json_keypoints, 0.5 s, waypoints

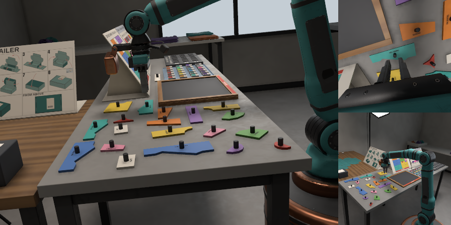R 708 145 74, 0 0 -100, -18 98 0, 22. Camera 377 1248 331, 21 -93 -30, -98 -19 -9
{"arm": {"points": [708.0, 145.1, 194.5, 711.5, 124.3, 74.5, 704.0, 165.7, 74.4]}}

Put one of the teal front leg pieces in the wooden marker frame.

{"arm": {"points": [707.5, 145.0, 142.4, 711.0, 124.2, 22.4, 703.6, 165.6, 22.4]}}
